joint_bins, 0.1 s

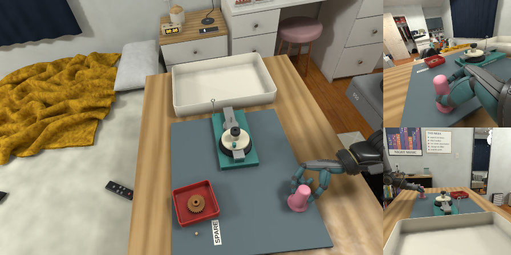R joints -39 38 5 129 45 -55 54, 455 247 61, 56 59 -58, 73 -69 0, 15, tips 13 19 104, 13 57 105, 5 36 60. Torso joints 544. Base. Camera 669 484 634, 6 -66 -75, -99 7 -14

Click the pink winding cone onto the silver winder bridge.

132 116 126 134 127 135 124 0 128 128 128 128 128 128 128 128 128 128 128 128 128
